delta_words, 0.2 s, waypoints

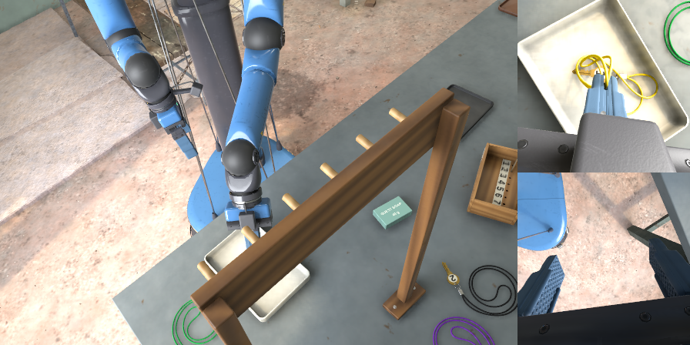R -305 810 750, 19 98 -9, 31 -15 -94, 94. L -140 879 453, 2 81 -58, -100 0 -3, 2. Base. Camera 1792, -12 79 61, 99 15 0

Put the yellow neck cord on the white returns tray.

R near 1 L left 8 down 11 away 5 tipaway 0 close 2 B500500500
